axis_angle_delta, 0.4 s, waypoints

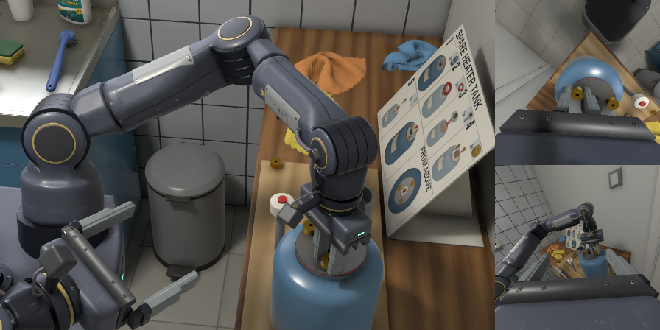R 300 -138 1173, 63 77 -14, 74 -64 -21, 110. L 519 33 983, 0 0 -100, -61 79 0, 24. Base. Camera 448 -663 1773, -6 75 -66, 100 10 2

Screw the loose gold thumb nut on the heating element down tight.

right position: 0.0 0.0 0.0; rotation: -0.23 -0.97 -0.01 0.1
left position: 0.2 -0.1 0.0; rotation: 0.00 0.00 1.00 39.9; gripper: 3.8
base: 0.0 0.0 0.0
